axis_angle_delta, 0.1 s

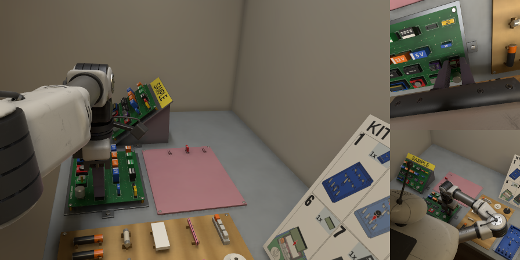R 581 36 892, 0 0 -100, -17 -99 0, 21. Camera 496 -552 1293, 41 81 -41, 91 -42 7

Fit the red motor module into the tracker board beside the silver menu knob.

position: 0.0 0.0 -0.3; gripper: 0.0
